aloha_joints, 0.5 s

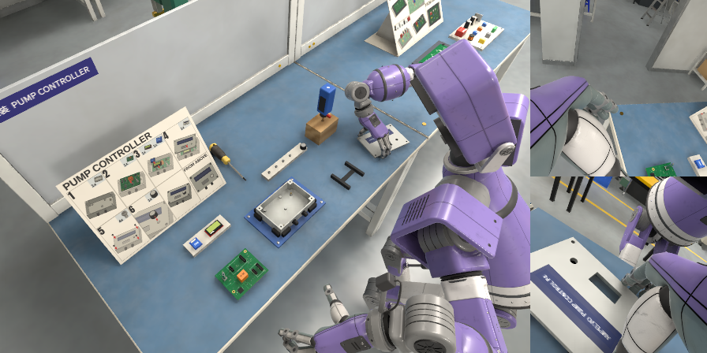R joints 103 63 -82 108 112 -102 -115, 353 -261 13, -4 -2 -100, -95 30 3, 96, tips 16 -16 121, 21 111 122, 4 107 124, -12 108 120. L joints -35 50 120 128 91 -88 89, 275 499 318, 67 -33 -66, -28 -94 18, 96, tips 15 12 123, 21 -106 124, 4 -106 125, -13 -107 122. Torso joints 333. Base. Camera 236 699 1006, 32 -51 -80, -86 -51 -2
[-0.613, 0.872, 2.099, 2.234, 1.591, -1.541, 1.547, 1.00, 0.015, 0.012, 0.123, 0.021, -0.106, 0.124, 0.004, -0.106, 0.125, -0.013, -0.107, 0.122, 1.797, 1.094, -1.435, 1.879, 1.961, -1.785, -2.010, 1.00, 0.016, -0.016, 0.121, 0.021, 0.111, 0.122, 0.004, 0.107, 0.124, -0.012, 0.108, 0.120, 0.333, 0.000, 0.000, 0.000]

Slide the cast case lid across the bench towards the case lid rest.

[-0.613, 0.872, 2.098, 2.234, 1.591, -1.541, 1.547, 1.00, 0.015, 0.012, 0.123, 0.021, -0.106, 0.124, 0.004, -0.106, 0.125, -0.013, -0.107, 0.122, 1.796, 1.085, -1.439, 1.881, 1.948, -1.794, -2.018, 1.00, 0.015, -0.020, 0.119, 0.021, 0.112, 0.121, 0.004, 0.110, 0.123, -0.012, 0.112, 0.118, 0.333, 0.000, 0.000, 0.000]
